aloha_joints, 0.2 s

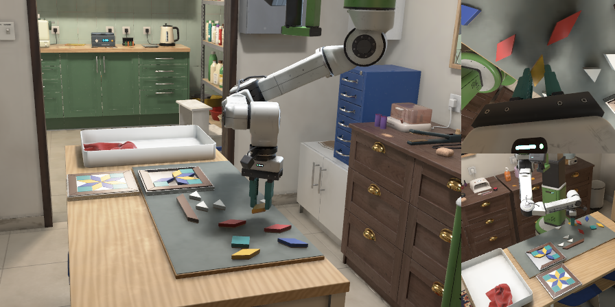R joints -25 63 -94 108 -117 95 18, 364 395 60, 0 1 -100, 91 43 0, 27. Torso joints 488. Base. Camera -450 1380 565, 66 -70 -28, -72 -69 2
[-0.442, 1.102, -1.637, 1.889, -2.041, 1.651, 0.316, 0.29, 0.488, 0.000, 0.000, 0.000]

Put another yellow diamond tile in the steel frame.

[-0.361, 1.140, -1.646, 1.867, -2.006, 1.627, 0.151, 0.25, 0.488, 0.000, 0.000, 0.000]
